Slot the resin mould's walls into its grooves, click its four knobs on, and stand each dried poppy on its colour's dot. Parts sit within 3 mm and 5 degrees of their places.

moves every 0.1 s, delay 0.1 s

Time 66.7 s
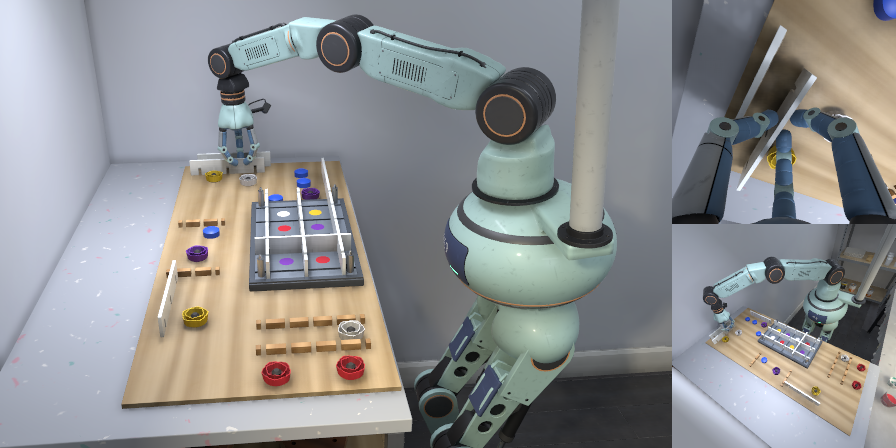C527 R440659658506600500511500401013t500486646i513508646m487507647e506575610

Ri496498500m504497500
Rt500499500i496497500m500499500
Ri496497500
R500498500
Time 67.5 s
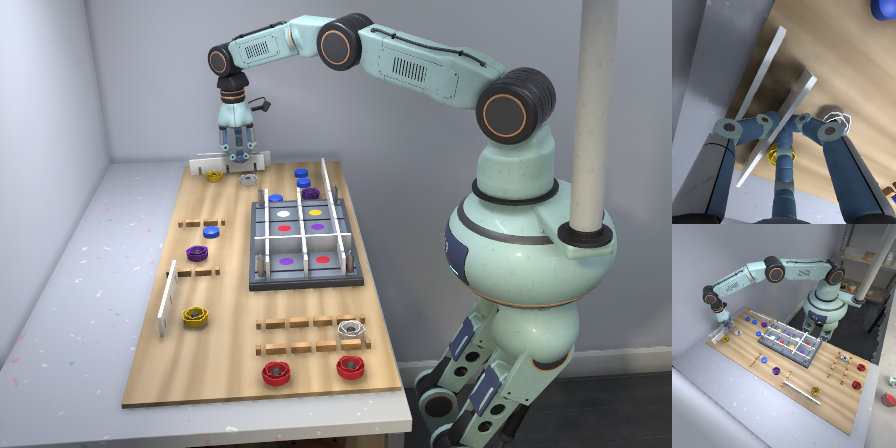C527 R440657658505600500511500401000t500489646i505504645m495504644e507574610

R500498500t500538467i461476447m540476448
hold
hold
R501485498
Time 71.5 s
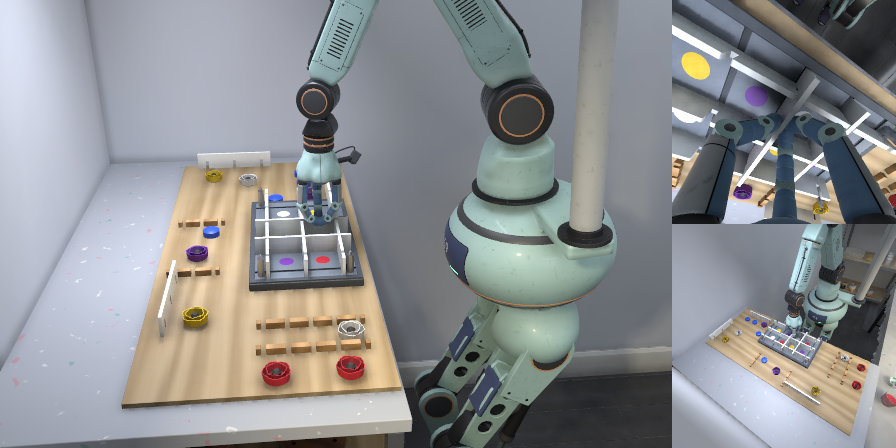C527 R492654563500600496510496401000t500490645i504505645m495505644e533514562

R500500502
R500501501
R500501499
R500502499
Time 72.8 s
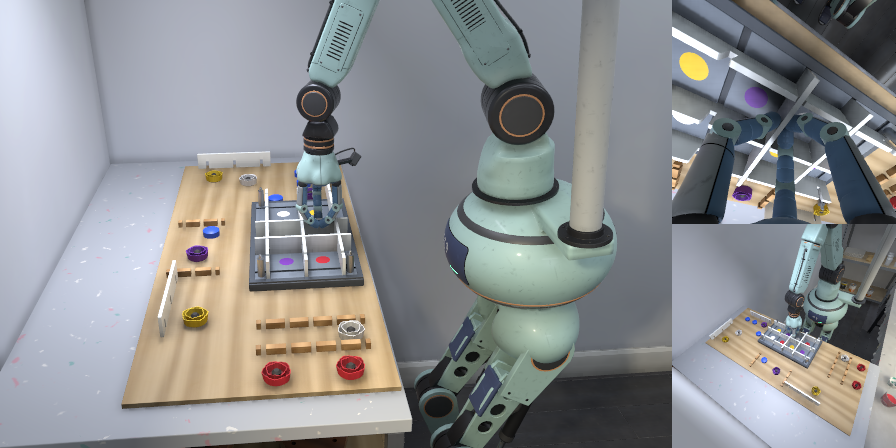C527 R492655563500600496511496401006t500487645i507507645m493507645e532515562

Rt500492501i509503501m493503501
Rt500497501m494502501
Rm496501501
Ri504501501m497500501
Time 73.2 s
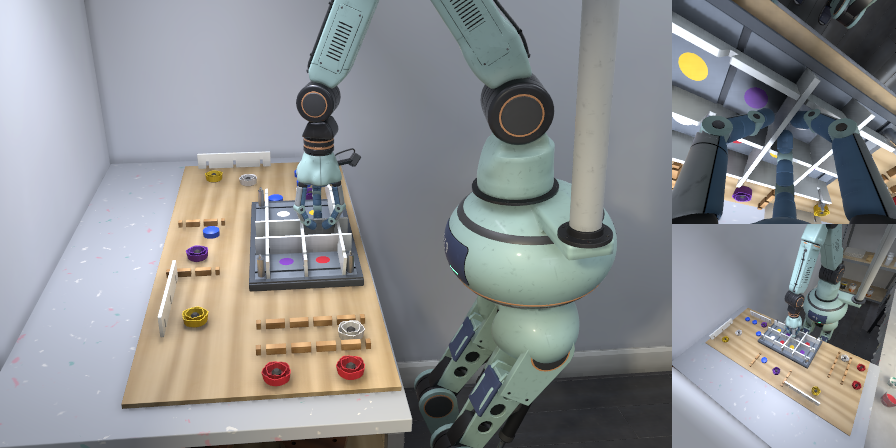C527 R492655563500600496511496401019t500480646i513509646m486509645e532515562

Rm497500501
Ri505500501m497500501
R500501500m497501501
Rm496501501
R500500499i505500502m496501502
R500498498t500499501i506501502m495501502
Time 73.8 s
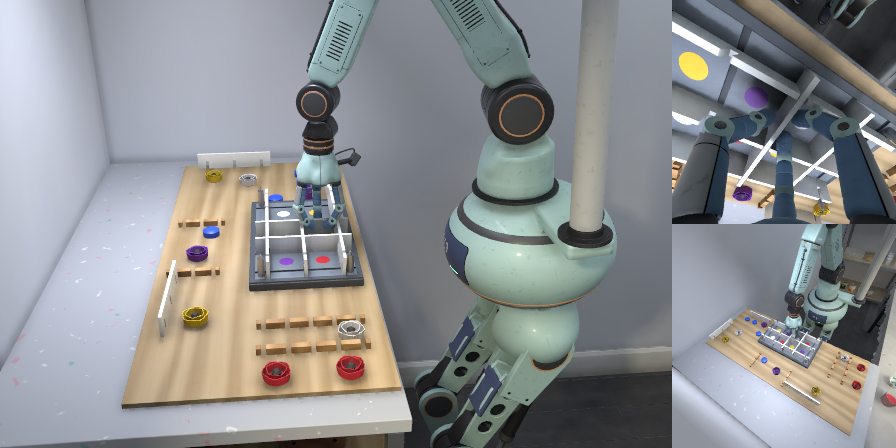C527 R492655563500600496510496401021t500481646i516509646m484509646e532515562

R499487498500501500500i506502502
R496476496500503500500t500499500
R488476491501509500500i499500500m500500499
R479483485501514499500i497500499m502500499
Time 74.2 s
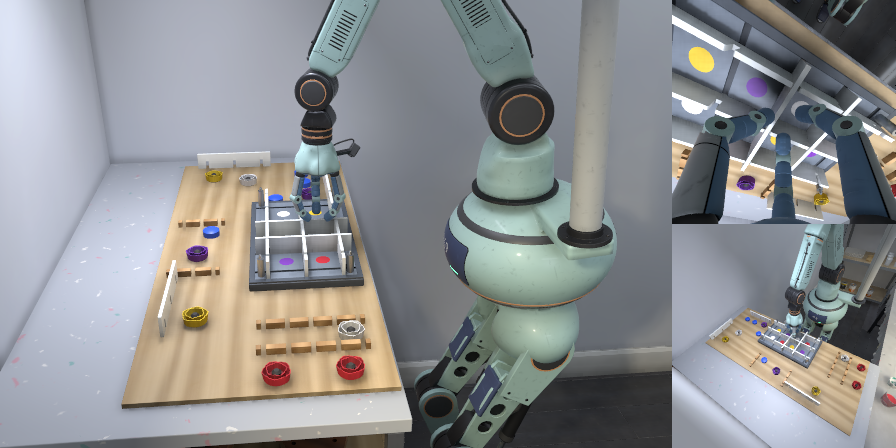C527 R489647560499600497504497400027t500480647i521511648m481510648e538512560

R475491482501516499500
R474496481501517499500
R476499482501517500500
R475500482500517500500
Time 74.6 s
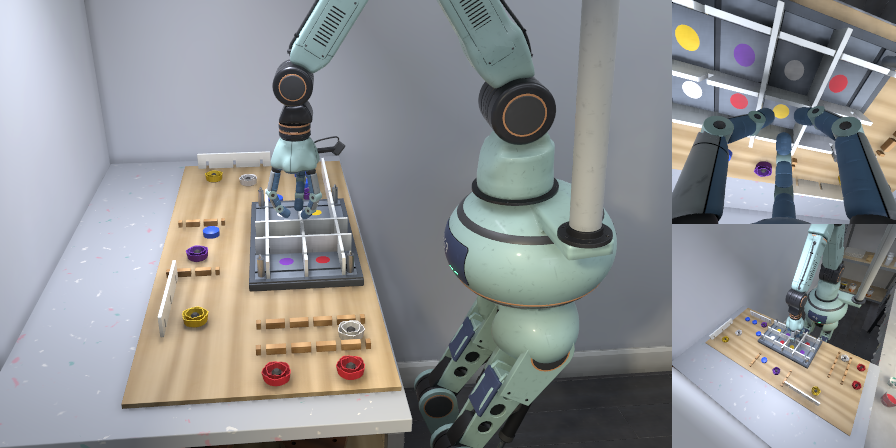C527 R477645552500600499476499403025t500480647i518511647m482510647e533514556

R475501482500517500500
R475501482501517500500
R476500482501517500500
R476500482500517501500
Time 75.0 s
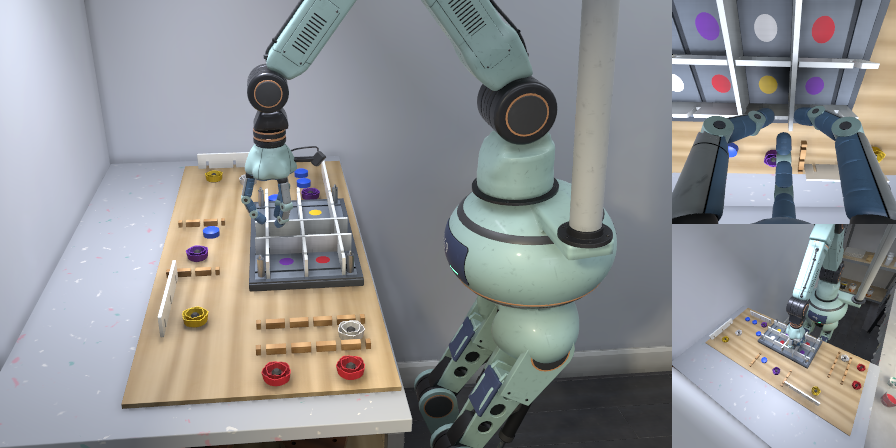C527 R468645545501600500454501411025t500480647i518511647m482510647e527519553

R475500482500517501500
R475500482501517500500
R476500482501517500500
R475500482501517501500
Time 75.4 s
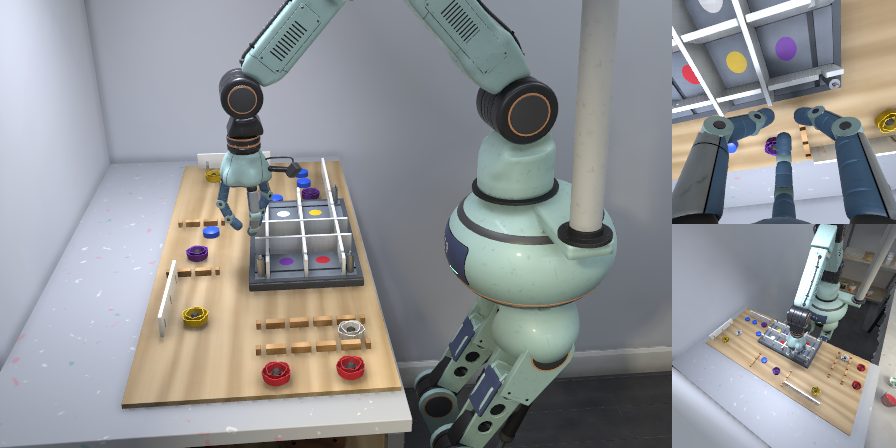C527 R457645537500600502433502426025t500480647i518511647m482510647e521525549

R475500482500517501500
R476500482500517501500
R476500482501517501500
R475501482501517501500
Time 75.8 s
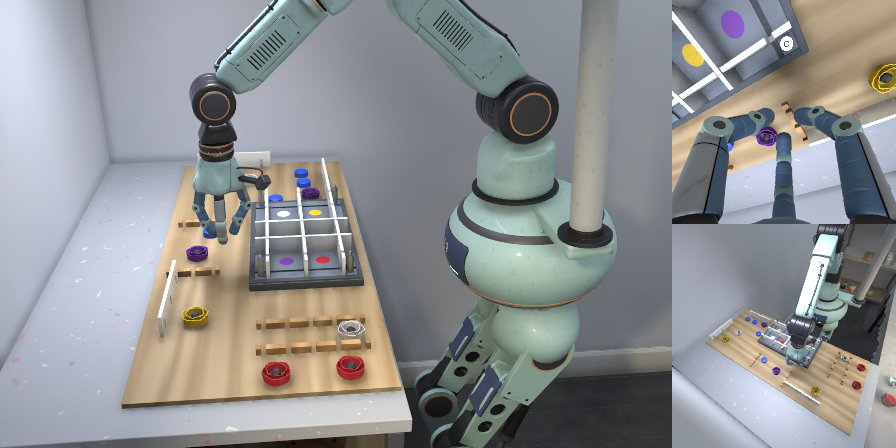C527 R444645528500600504414502449025t500480647i518511647m482510647e515532544

R475501482500517501500
R475500482500517501500
R476501482501517501500
R476503482501517501500
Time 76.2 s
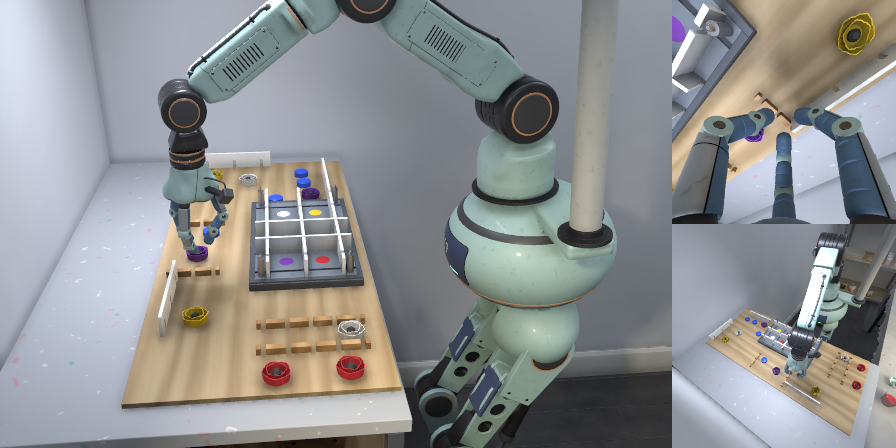C527 R435645521500600505405502470025t500480647i518511647m482510647e508541540

R476507483501516501500
R478511484500514501500
R485515488500510501500
R492517494500506501500
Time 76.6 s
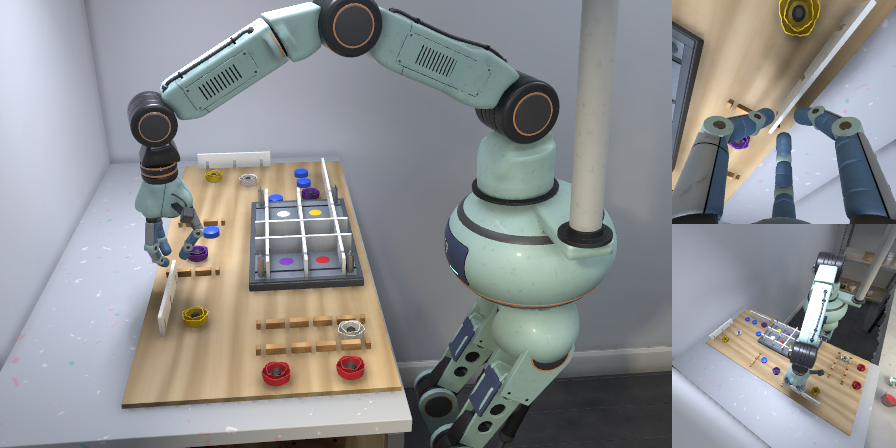C527 R426651514501600506400501491025t500480647i518511647m482510647e502553536

R497511498
hold
hold
hold
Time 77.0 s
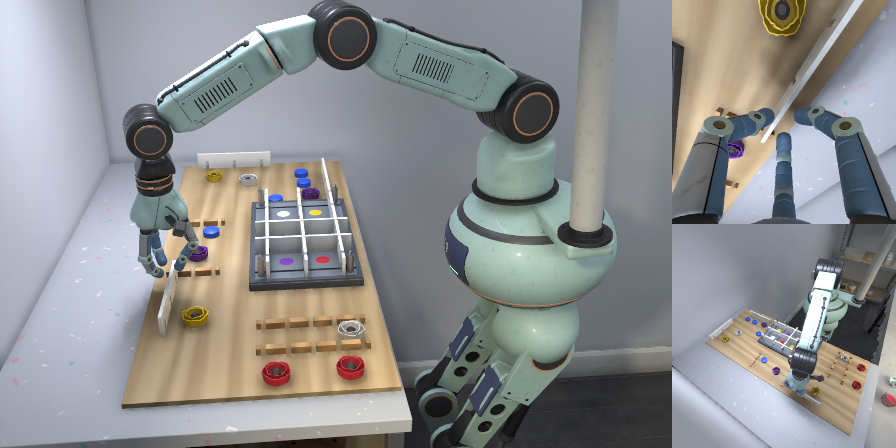C527 R425652514500600506400501492025t500480647i518511647m482510647e501556535

R500507500
R500514500t500505500i495497500m505497500
R500516500
R500513500t500505500i495497500m505497500
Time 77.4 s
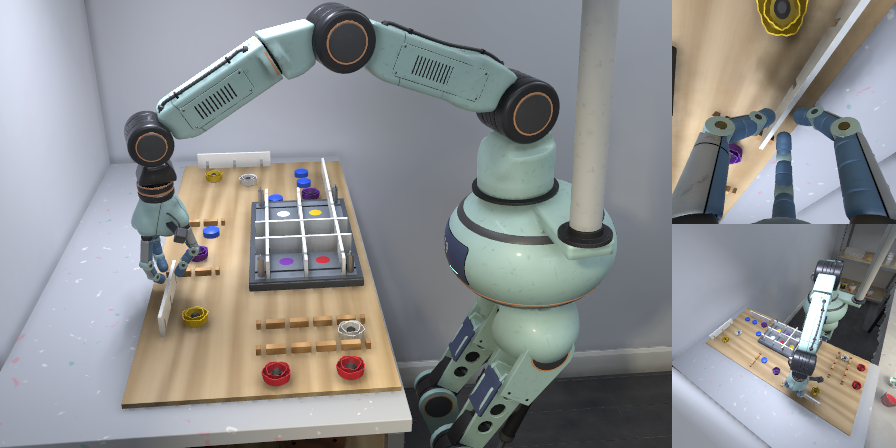C527 R425657514500600506400501492018t500483647i515509647m485508647e500558535

R500507500t500505500i495497500m505497500
Rt500505500i495497500m505497500
Rt500505500i495497499m505497499
Rt500499500i494496499m501499499
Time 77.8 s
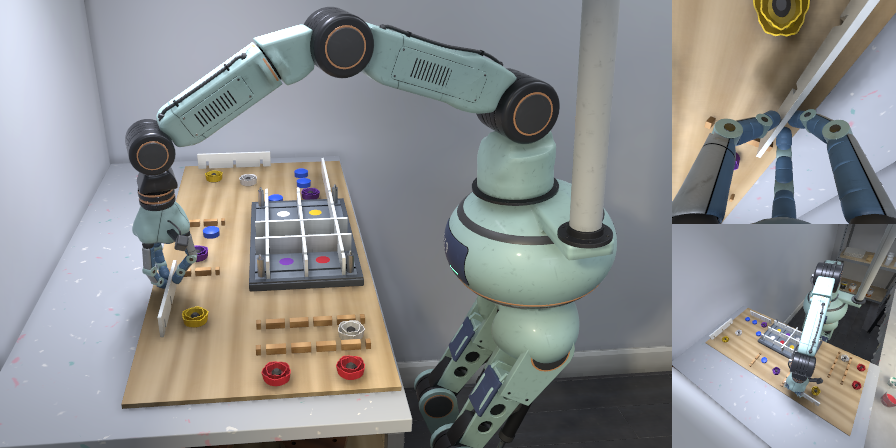C527 R425659514500600506400501492008t500487647i510507647m490506647e500559535

Rt500499499i494496499
Ri494496499
R500498500t500519490i480488485m521488486
R500496500t500534477i465479463m537479465
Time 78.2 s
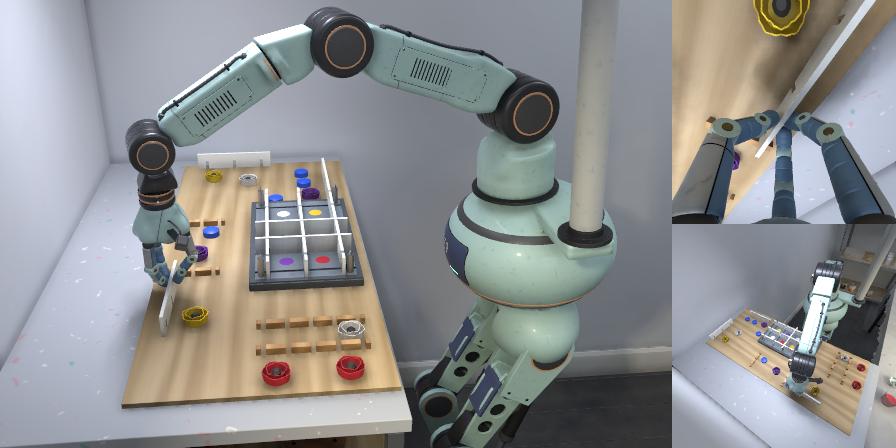C527 R425659514500600506400501492003t500487646i504504647m492505645e500559535

R500493500t500542464i460475442m543475445
R500492500
Rt500540466i461475444m541475447
R500498500t500539466
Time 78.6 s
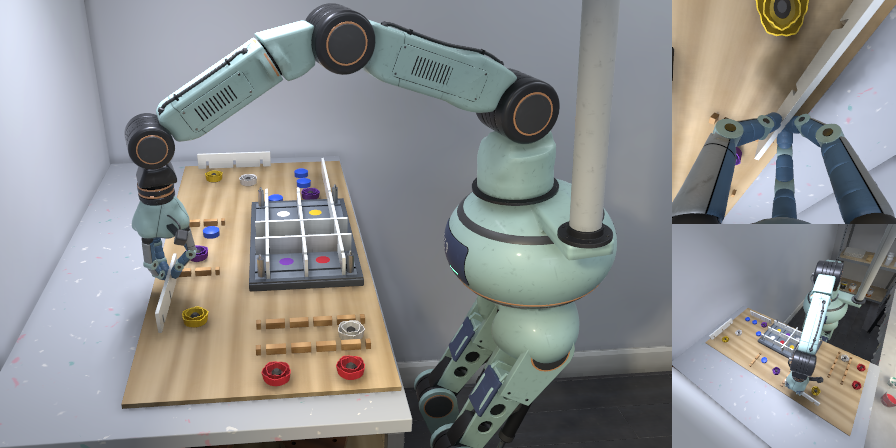C527 R425656514500600506400501492000t500490645i503504645m494504645e501557535

hold
hold
R500484500
R501469501
R509465502500505500500
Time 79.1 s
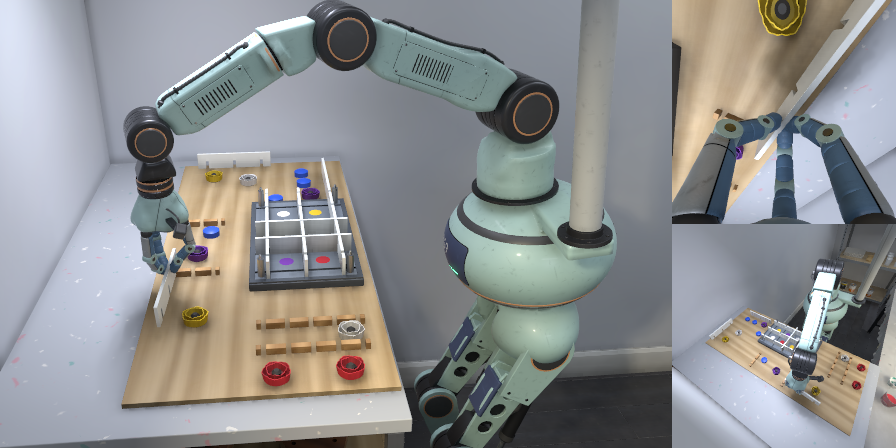C527 R425649514500600506400500492000t500490645i503505645m494504645e502554535

R517469504500511500500
R524480506499515500500
R528491507499518500500
R529497507500519500500
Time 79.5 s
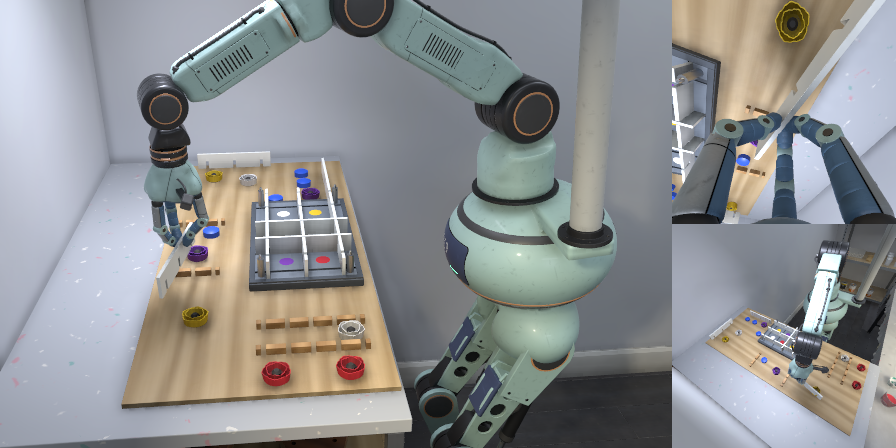C527 R435640516500600505401500513000t500490645i503505645m494504645e510540538

R529499506500519500500
R529500506500518500500
R529500507500518499500
R529500507500518499500
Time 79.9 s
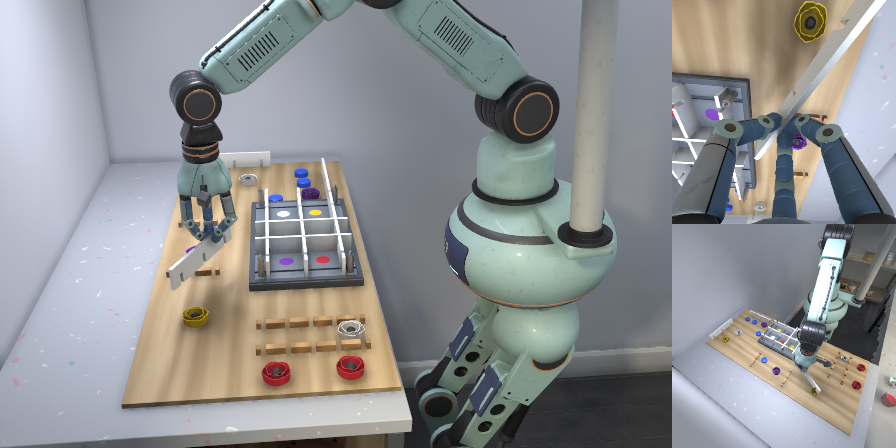C527 R450640520502600505410500544000t500490645i503505645m494504645e517531540

R529500507500519500500
R529499506500518500500
R529499506500518500500
R529500507500519500500
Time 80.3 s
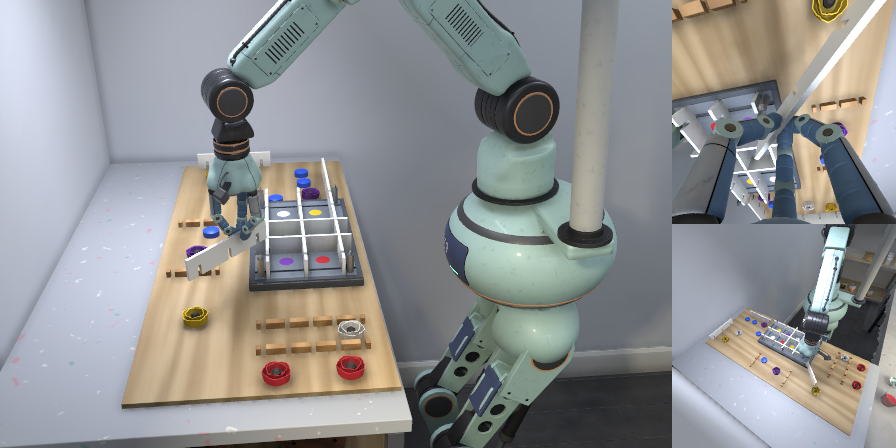C527 R461640522502600504424499564000t500490645i503505645m494504645e524523542

R529500507500518500500
R529500506500518499500
R529500506500518499500
R529500507500518500500
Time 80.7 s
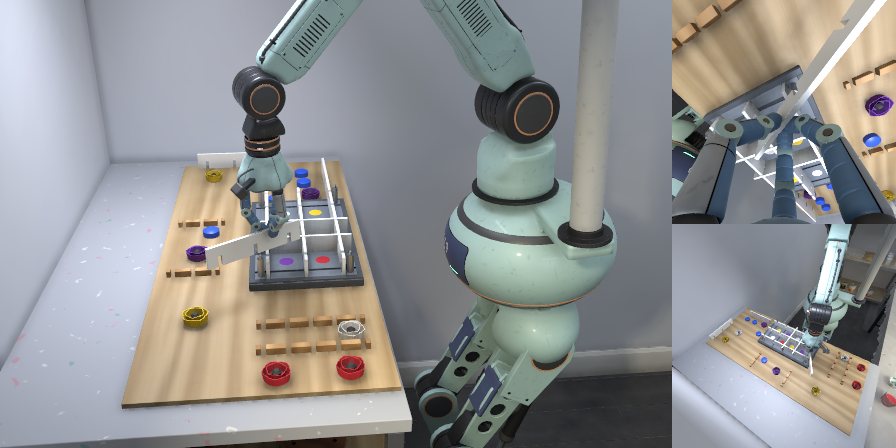C527 R475640525503600503447499585000t500490645i503505645m494504645e531517544

R529499507500519500500
R529500507500519499500
R529500506500518499500
R528501506500517500500
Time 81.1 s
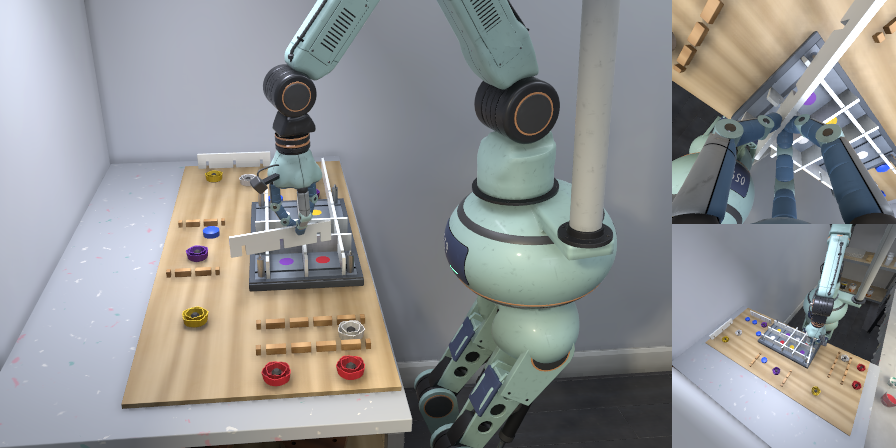C527 R488640528504600503473499596000t500490645i503505645m494504645e538512546

R526503506500516500500
R517508504500512499500
R509511502501506499500
R503508501501502500500
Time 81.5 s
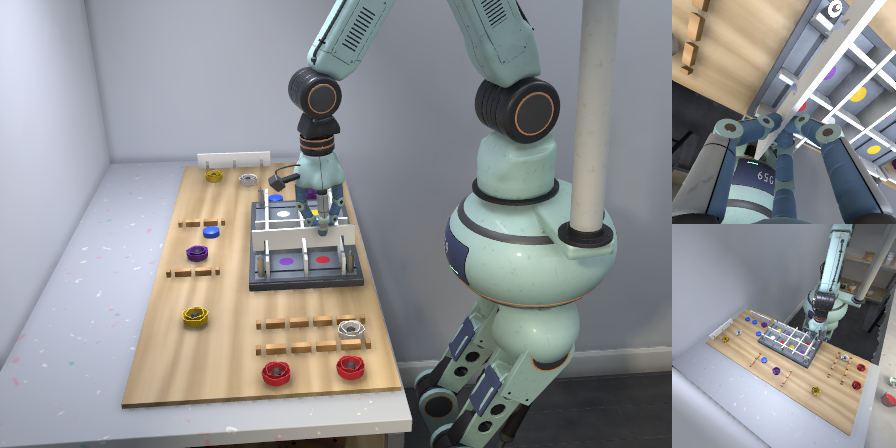C527 R495643530505600503487498599000t500490645i503505645m494504645e541511547

hold
hold
hold
R499501500500500501500
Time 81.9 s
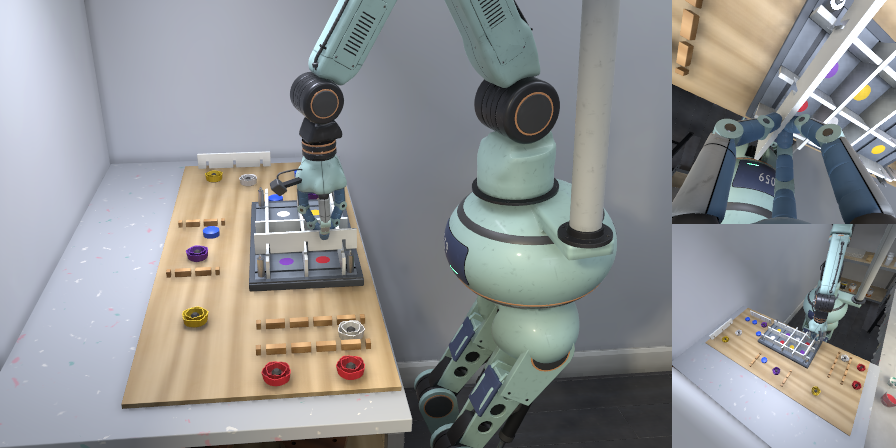C527 R495644530504600503488498599000t500490645i503505645m494504645e541511547

R499502499500499502500
R500505499
R501508500
R500511500
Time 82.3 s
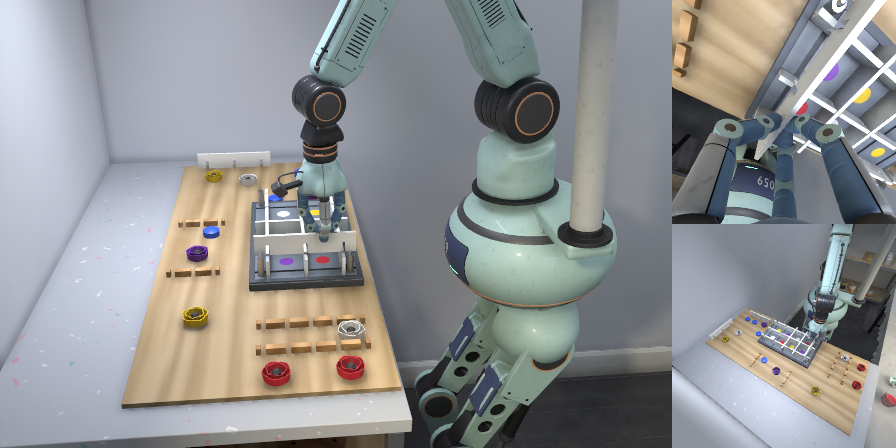C527 R495646530503600503487498599000t500490645i503505645m494504645e539512546

R499513500
R500512500
R500509500
R500510500
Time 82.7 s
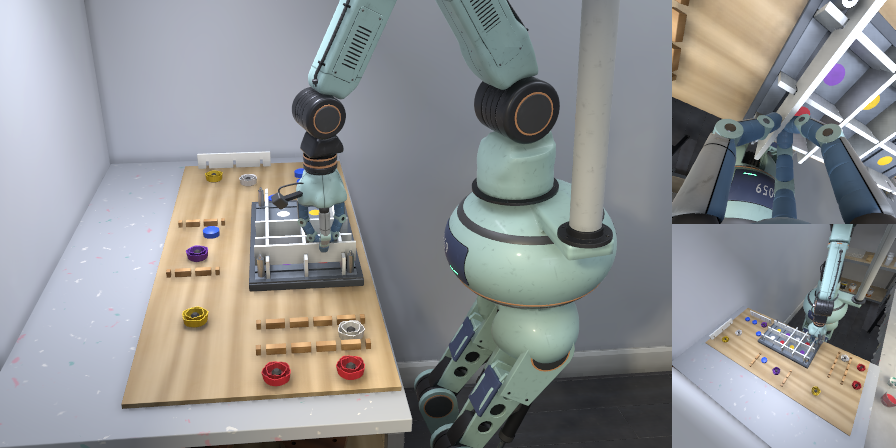C527 R495651530503600503487498599000t500490645i503505645m494504645e536514545

R500511500
R500508500
R500503499
R500500500
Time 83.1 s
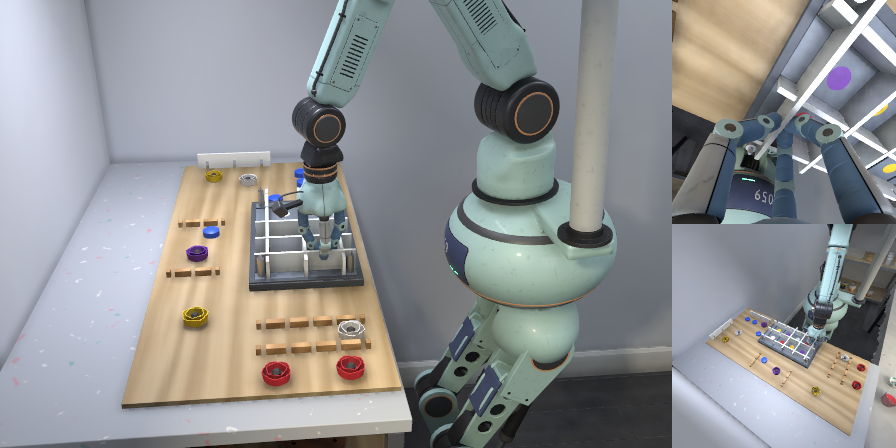C527 R495654529503600503487498599000t500490645i503505645m494505645e533516544

R500500502
R500501501
R500501499
R500502499
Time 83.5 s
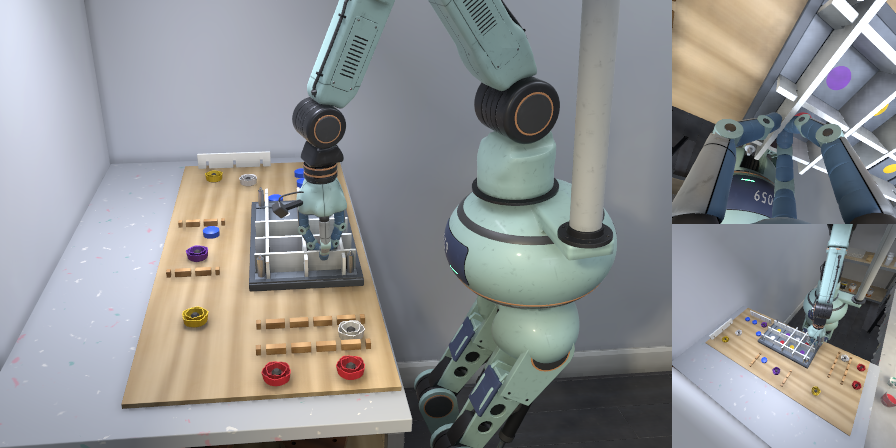C527 R494654530503600503487498599000t500490645i503505645m494504645e533516544

R500503500
hold
hold
R500501500t500532477i466478461m535479463
Rt500512494i486491490m514491491
